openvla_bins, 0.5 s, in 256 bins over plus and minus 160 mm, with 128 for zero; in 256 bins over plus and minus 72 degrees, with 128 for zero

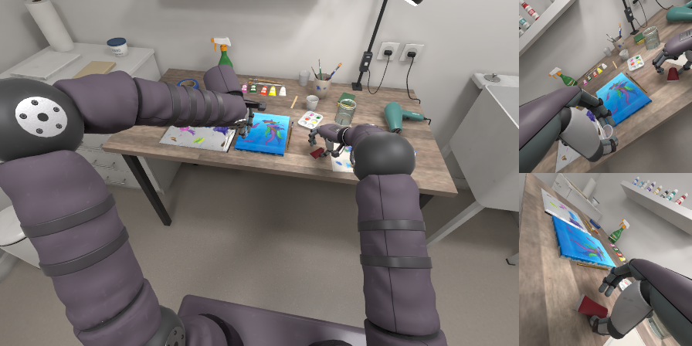R 237 -99 988, -11 41 91, -56 -78 28, 44, tips 15 12 140, 23 71 141, 6 71 141, -9 32 70, -23 32 63. L -48 -137 806, 0 65 76, -20 75 -64, 17, tips 15 -24 139, 24 -54 140, 7 -57 140, -9 -36 57, -23 -36 52. Camera 715, 0 -65 -76

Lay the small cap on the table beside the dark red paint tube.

135 115 101 128 128 128 99 128 128 128 128 128 128 128 128 128 128 128 128 128 128 128 128 128 128 128 128 128 3 128 128 128 128 128 128 128 128 128 128 128 128 128 128 128
